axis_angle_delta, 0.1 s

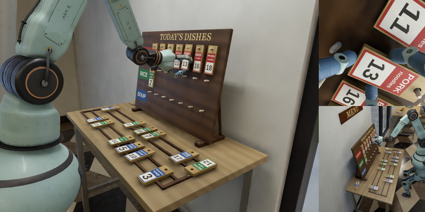R 596 114 1088, 98 0 -22, 22 0 98, 49, tips 0 -30 146, 30 16 146, -30 16 146. Base. Camera -85 -668 1201, 54 79 -29, 82 -57 1

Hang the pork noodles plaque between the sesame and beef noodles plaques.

position: -0.7 -0.1 0.2; gripper: 5.5; thumb: 0.0 -0.4 0.0; index: 0.3 0.3 0.0; middle: -0.4 0.2 0.0
